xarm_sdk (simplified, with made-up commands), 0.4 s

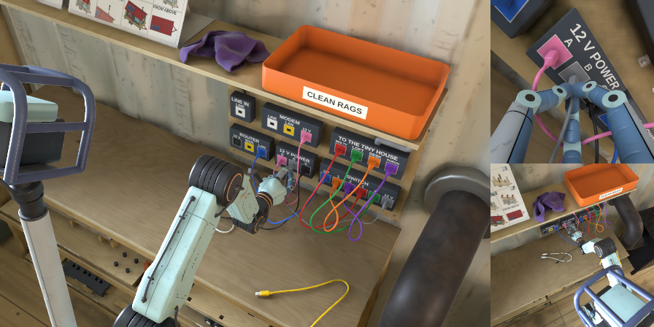R 698 22 140, 99 0 -10, 4 -93 38, 0, tips 0 -7 146, 7 4 147, -8 5 147. Base. Camera -349 -456 1298, 61 37 -70, 52 -85 0
arm.set_servo_cartesian([698.3, 21.6, 139.9, 105.1, -67.1, 76.1])
arm.set_gripper_position(1)
arm.move_thumb(0.0, -7.2, 146.4)
arm.move_index(7.0, 3.7, 146.6)
arm.move_middle(-8.0, 4.6, 147.2)
base.move(0.0, 0.0, 0.0)

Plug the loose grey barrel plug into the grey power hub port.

arm.set_servo_cartesian([711.8, 22.0, 140.9, 105.3, -67.1, 76.0])
arm.set_gripper_position(212)
arm.move_thumb(0.0, 18.5, 128.8)
arm.move_index(-25.3, -14.7, 117.8)
arm.move_middle(25.7, -14.5, 117.5)
